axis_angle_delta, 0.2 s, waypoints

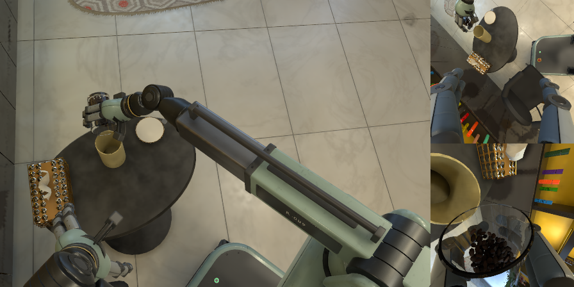R 779 -113 875, 62 46 -63, 43 47 77, 14, tips 0 -32 144, 12 -2 144, -12 0 145. L 491 114 1152, 21 -25 -94, -97 5 -23, 126, tips 0 75 145, 12 -74 147, -12 -74 147. Camera 337 112 1880, 12 -36 -93, -80 -58 12

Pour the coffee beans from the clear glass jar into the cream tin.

right position: -0.2 0.3 0.1; rotation: -0.60 -0.68 0.42 4.7; gripper: 0.0; thumb: 0.0 1.5 -0.3; index: 0.0 -1.3 -0.6; middle: 0.0 -1.5 -0.7
left position: 0.0 0.0 0.0
